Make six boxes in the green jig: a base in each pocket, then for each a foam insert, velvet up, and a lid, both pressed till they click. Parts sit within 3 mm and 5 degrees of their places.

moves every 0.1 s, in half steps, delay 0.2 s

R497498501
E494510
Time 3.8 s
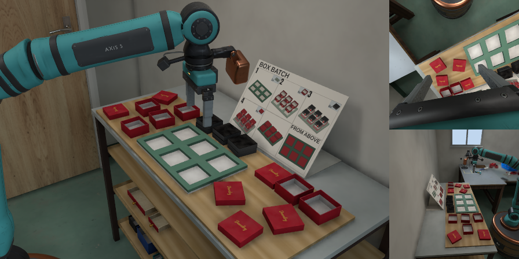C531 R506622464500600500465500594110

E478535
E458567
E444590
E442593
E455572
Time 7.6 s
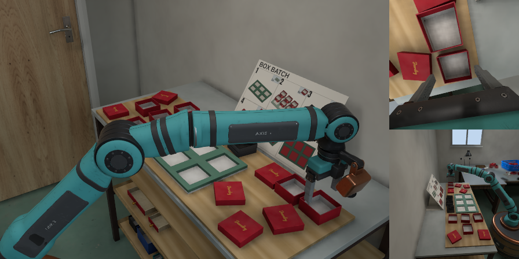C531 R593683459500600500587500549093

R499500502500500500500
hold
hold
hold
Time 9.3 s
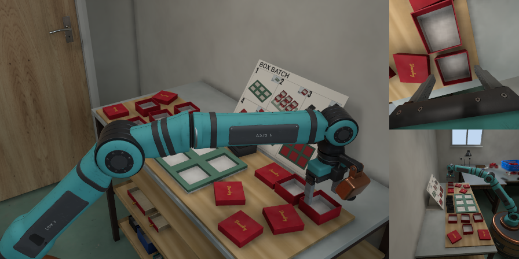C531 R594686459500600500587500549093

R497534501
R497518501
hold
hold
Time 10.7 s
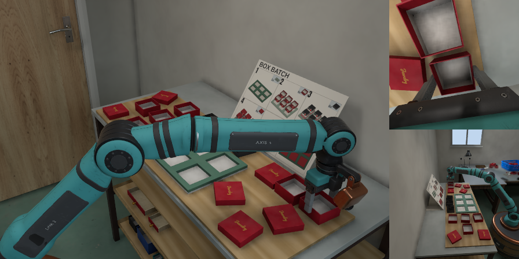C531 R594692459500600500587500549082

R451410539500498500500
R426430559500496500500
R406456578
R396472586500496500500
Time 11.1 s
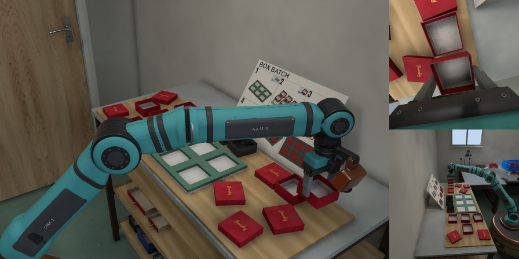C531 R590679463500600500587500549082

R393482591500496500500
R391486589500496500500
R389490590500496500500
R389490590500496500500
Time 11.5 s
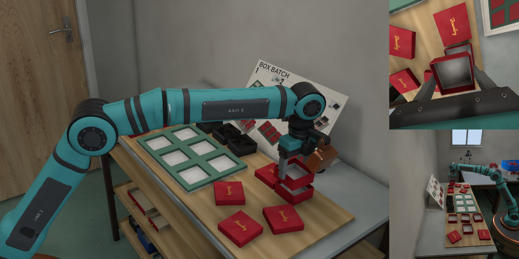C531 R574675476500600500586500551082

R390494590500496500500
R391494590500496500500
R390498590500496500500
R392500590502496501500
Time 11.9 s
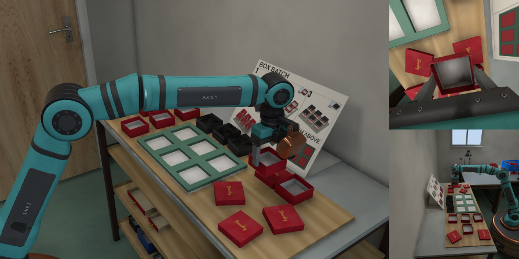C531 R556674490500600500585500553082

R391502590502496501500
R392506590502496501500
R400510581500496500500
R416516567
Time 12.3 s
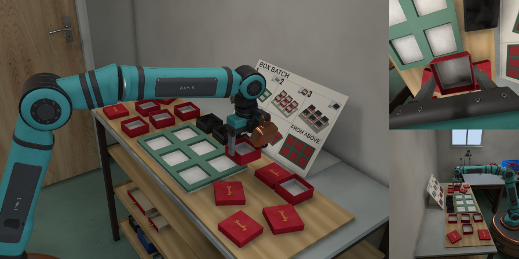C531 R539674505500600500584500555082

R441518545
R466520525
R486516510
hold
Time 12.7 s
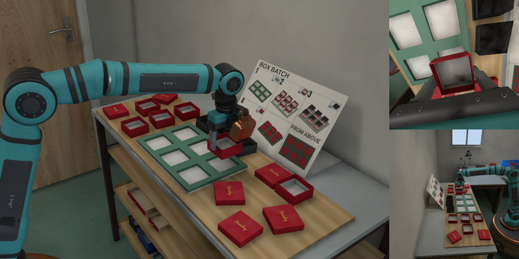C531 R527677515501600499583500556082

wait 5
R499498497
hold
hold
R499516497
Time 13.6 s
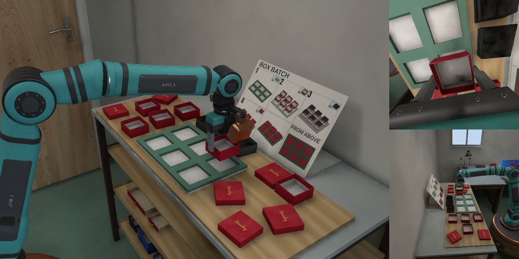C531 R526679516500600500583500556082

R502534497
R502550497
R501552498
R498544499
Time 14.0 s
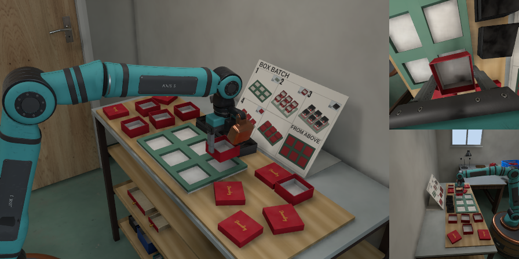C531 R526681516500600500583500556082

R498534499
R498528499
R498520499
R498516499
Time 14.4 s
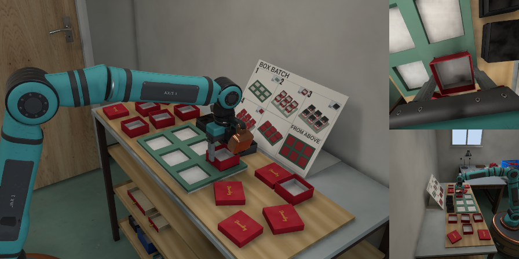C531 R526689516500600500583500556082

hold
R499506497
hold
hold
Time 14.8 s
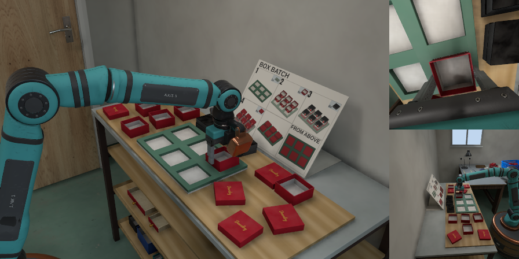C531 R526691516500600500583500556082

R499474497
R499446497
R499422497
R497418498
R498442499
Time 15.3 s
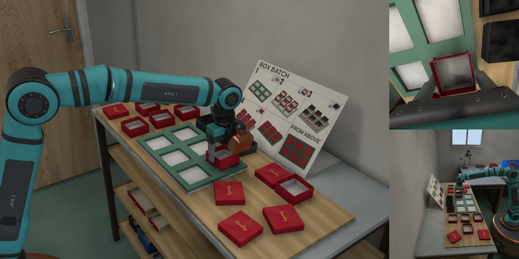C531 R526687516500600500583500556082

hold
hold
hold
hold
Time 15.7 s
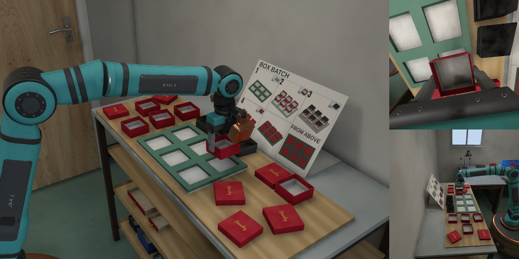C531 R526679516500600500583500556082

R498496499512500508500
R498500499522500515500
R498518499522500515500
R498540499
R497556501
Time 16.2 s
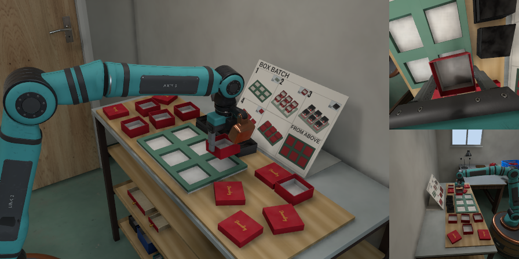C531 R526678516499600502583500556082

R498556499
R498548499
R498536499
R498528499
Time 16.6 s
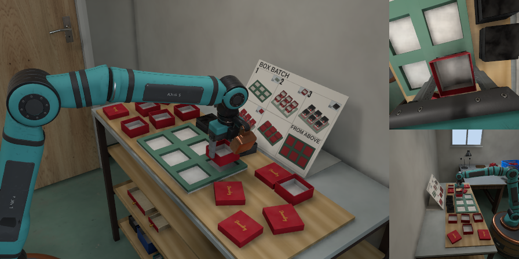C531 R526686516493599510583500556082

R498522499
hold
hold
hold
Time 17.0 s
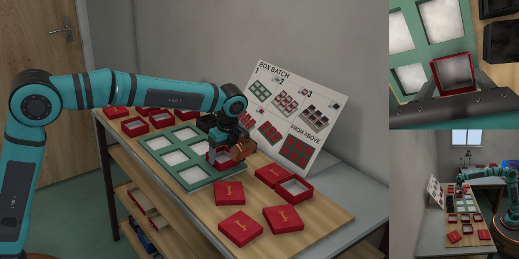C531 R526692516493599510583500556082

hold
hold
R498500499500500500511
hold
hold
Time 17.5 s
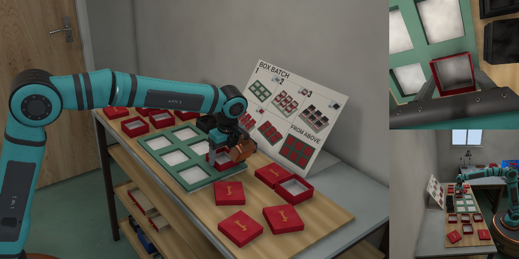C531 R526692516493599510583500556082

hold
R498478499
R498448499
R519428486
R552426463497502498500
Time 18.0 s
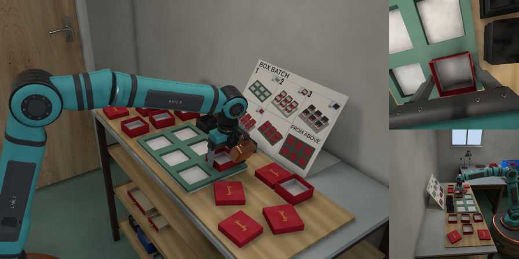C531 R526693516493599510583500556093

R587444438495502497500
R609464424493504496500
R618476417493504496500
R621486415493504496500
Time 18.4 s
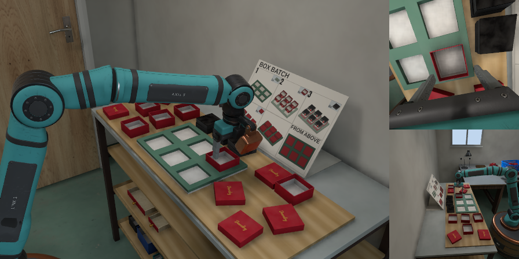C531 R533682511494599509583500555093

R622492412493502496500
R620498413493502496500
R621502414493502496500
R620506415493504496500
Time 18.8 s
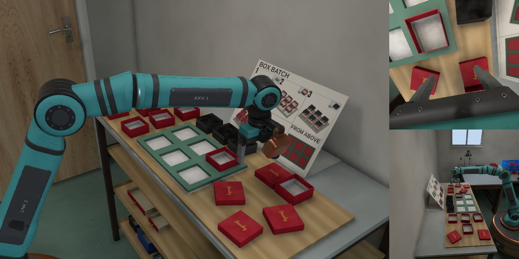C531 R549679500496600506584500554093

R610512423493504496500
R590518436493504496500
R561522455
R532522475
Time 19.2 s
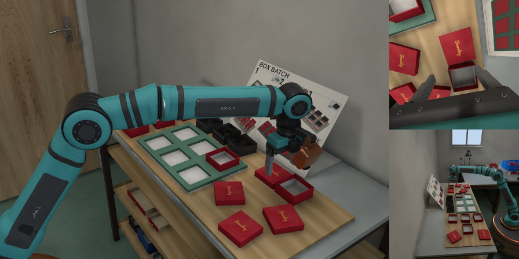C531 R572680485498600502585501552093

R511516490
hold
R499502502
hold
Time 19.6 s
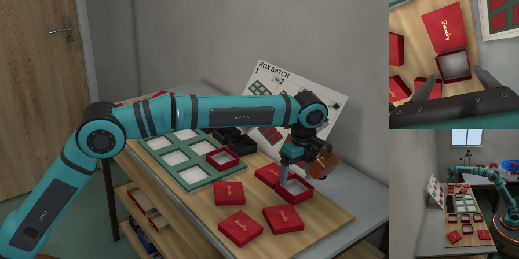C531 R580684479499600500586501552093

hold
hold
R496496502
R495496504
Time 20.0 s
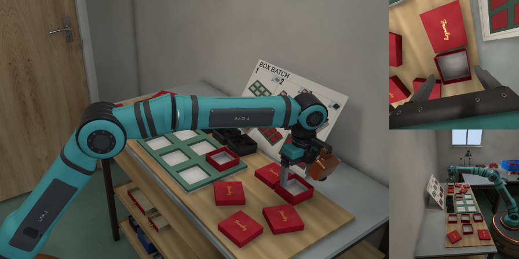C531 R580685479499600500586500552093

hold
hold
hold
hold
R497504501
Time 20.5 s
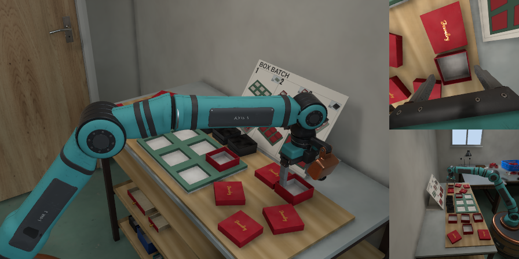C531 R580685479499600500586500552093

R497514501
R497532501
R497542501
R497542501
R497534501
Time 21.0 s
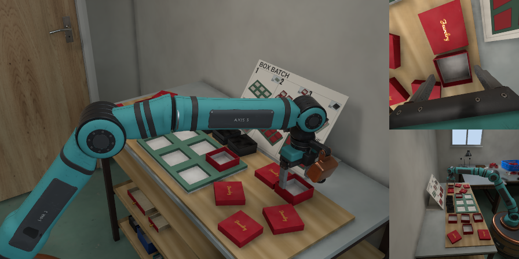C531 R579688479499600500586501552093

hold
hold
R497500501
hold
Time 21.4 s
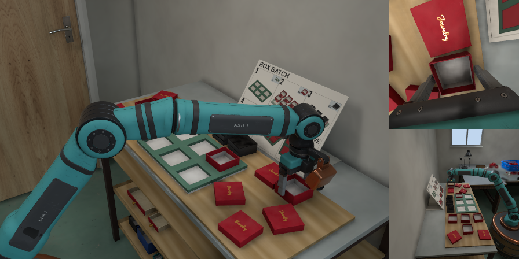C531 R579693479499600500586500552093

hold
R497498501501498498487
hold
hold
hold
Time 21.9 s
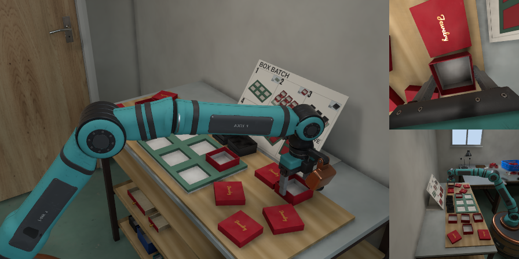C531 R579694479500600500586500552083

R499480502
R499450502
R486420503
R464402509
R433410517
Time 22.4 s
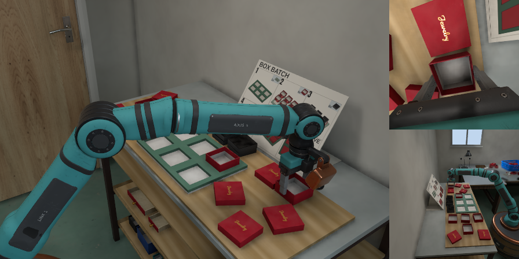C531 R580692479500600501585500552081

R402432526498498499500
R377456532
R364472534
R359482537499498502500
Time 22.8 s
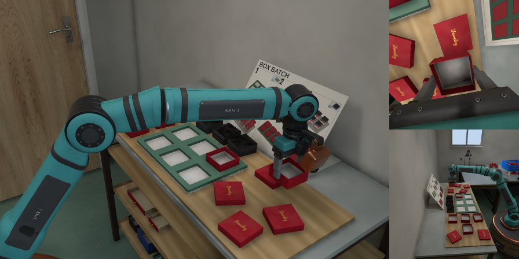C531 R572678481500600501585499552081

R359488537
R359492537501496503500
R359494536
R359494536
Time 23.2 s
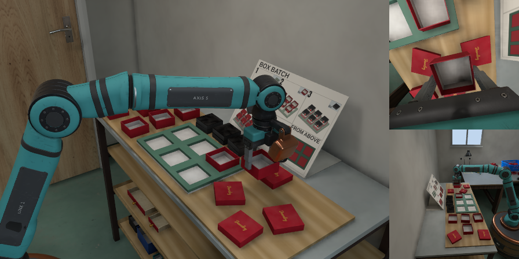C531 R550675487500600500585500553081

R357498536500498500500
R359502537
R359506537500496500500
R371510533
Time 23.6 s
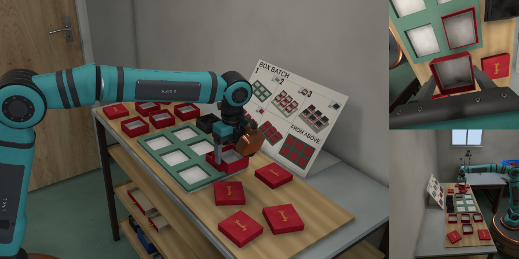C531 R528674493500600500584500555081

R393516528
R426520517
R459520511
R482516502
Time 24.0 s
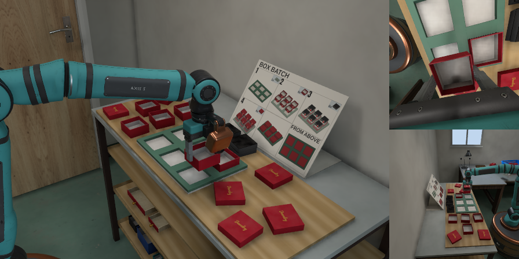C531 R507676498500600500583500556081

R493508500
hold
hold
hold
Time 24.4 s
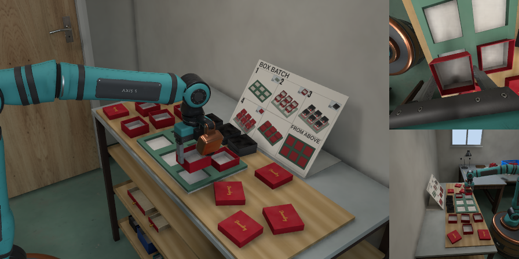C531 R502679500500600500583500556081

hold
hold
R499498497
hold
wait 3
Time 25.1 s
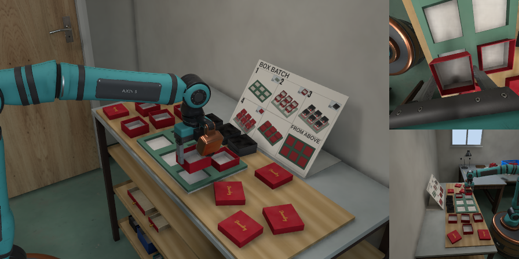C531 R502679499500600500583500556081

R500516500
R500534500
R500548500
R498552499
R497544498
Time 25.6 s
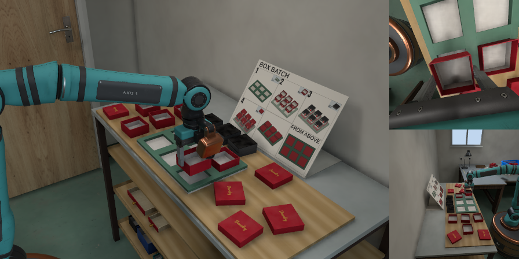C531 R502683499500600500583500556081

R498536499
R498528499
R498522499
R498514499
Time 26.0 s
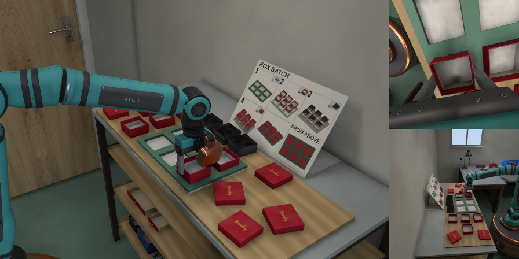C531 R502690499500600500583500556081

hold
hold
R498500499500500500512
hold
hold
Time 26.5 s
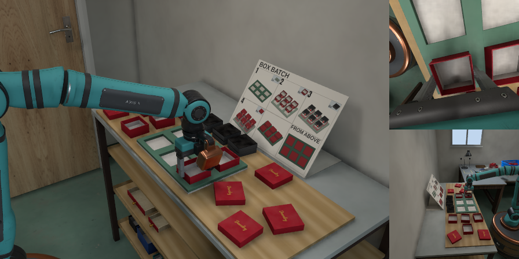C531 R502692499500600500583500556081

hold
R497492501
R499468502
R496442507500496500500
R488432533501484498500
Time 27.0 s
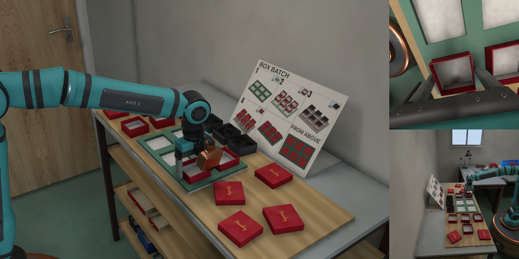C531 R502692499500600500583500556093

R474442562501468498500
R464460592500458500500
R460474603500452500500
R457482609500452500500
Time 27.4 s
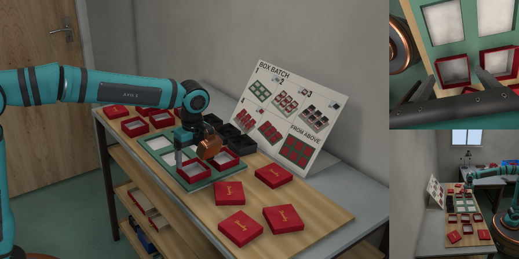C531 R500684503500600500579500562093

R458486609500452500500
R457488610500452500500
R458492611501452502500
R457494611503452501500
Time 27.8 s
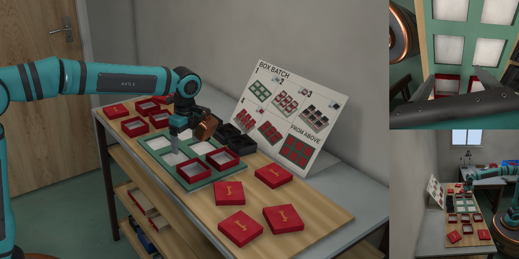C531 R494680520500600500560500580093

R458494610503452501500
R458494608502452499500
R459496608500452500500
R458498607500452500500
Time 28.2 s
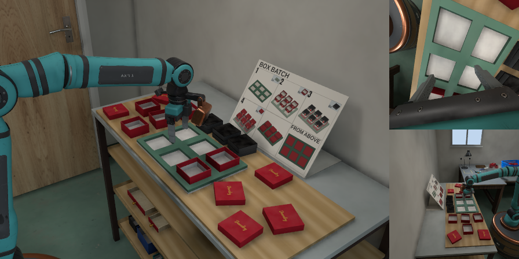C531 R488679538500600500536500593093

R458498609500452502500
R458498609502452502500
R459500609502450502500
R457502607502452500500
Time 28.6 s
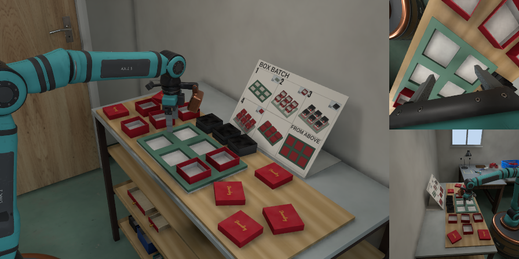C531 R481679556501600499510501599093

R458504607502452500500
R458506608502452500500
R459508605502452500500
R465512590502458500500
